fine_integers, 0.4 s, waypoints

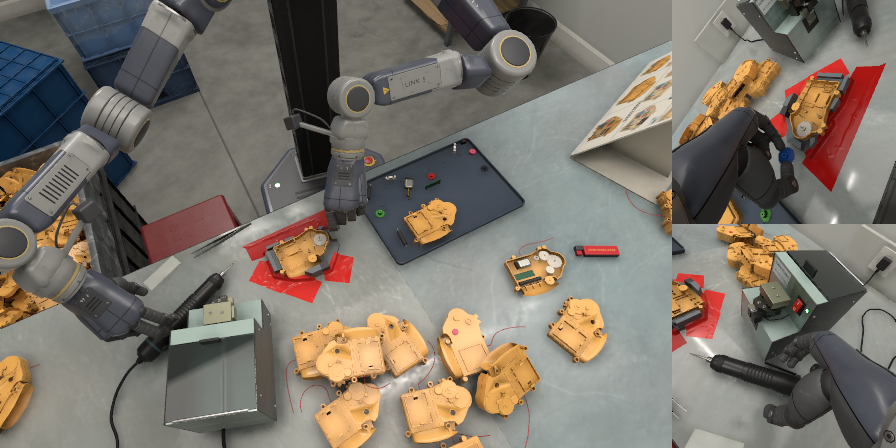R 562 -435 82, -23 20 -95, 85 51 -10, 60, tips 15 10 124, 23 84 125, 6 85 125, -10 40 66, -21 39 60. L 465 -80 44, 1 0 -100, -91 41 -1, 7, tips 18 -30 107, 18 -61 108, 7 -45 64, -10 -42 58, -22 -41 52. Base. Camera 883 -178 738, -50 11 -86, 28 96 -4
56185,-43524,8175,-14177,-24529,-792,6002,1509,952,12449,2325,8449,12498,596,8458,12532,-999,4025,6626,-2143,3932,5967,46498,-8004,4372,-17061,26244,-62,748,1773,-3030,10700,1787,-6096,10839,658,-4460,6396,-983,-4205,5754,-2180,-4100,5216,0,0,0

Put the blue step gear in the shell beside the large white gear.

56195,-43535,8212,-14179,-24529,-794,6049,1525,967,12446,2375,8528,12463,595,8478,12535,-1001,4028,6633,-2096,3959,5945,47597,-13820,3538,-16837,26440,-210,0,1755,-3230,10504,1901,-5656,10676,660,-4468,6398,-998,-4140,5805,-2149,-4102,5208,-2,0,0
